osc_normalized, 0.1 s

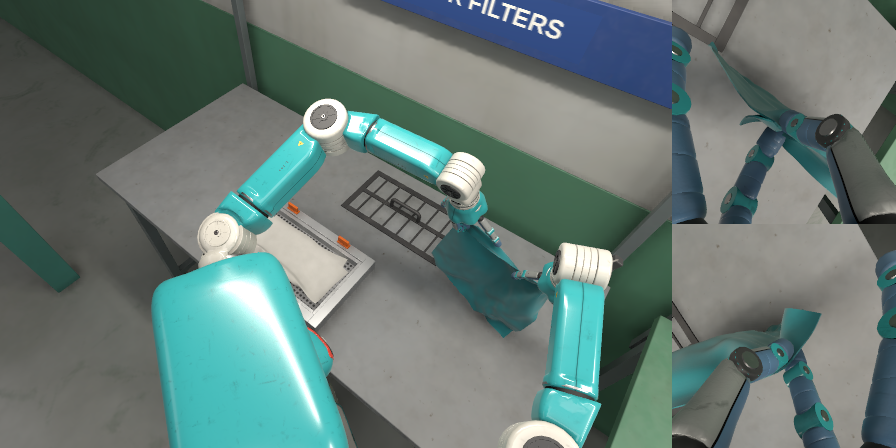R 631 -58 275, 36 17 -92, -70 -60 -39, 0, tips 0 0 123, 75 0 122, 0 7 128, -75 0 122. L 568 155 273, 40 5 -92, 87 29 40, 0, tips 0 5 123, 76 0 122, 0 -8 123, -78 0 121. Base. Camera 69 -265 1030, 23 56 -80, 93 -37 0

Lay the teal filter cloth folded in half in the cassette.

[-0.074, -0.028, -0.081, -0.016, 0.030, 0.012, 0.99, 0.000, 0.000, 0.000, 0.000, 0.000, 0.000, 0.000, 0.000, 0.000, 0.000, 0.000, 0.000, -0.071, -0.026, -0.081, 0.003, 0.040, 0.004, 1.00, 0.000, 0.000, 0.000, 0.000, 0.000, 0.000, 0.000, 0.000, 0.000, 0.000, 0.000, 0.000, 0.000, 0.000, 0.000]
